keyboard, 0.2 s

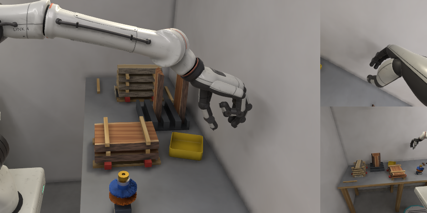R 215 421 790, 22 97 5, 96 -22 18, 36, tips 21 38 177, 33 95 178, 9 95 178, -14 57 94, -31 56 84. Base. Camera 741, 3 44 90, 100 -8 0

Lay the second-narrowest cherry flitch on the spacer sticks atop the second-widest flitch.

> s1 B 0 15 0.0
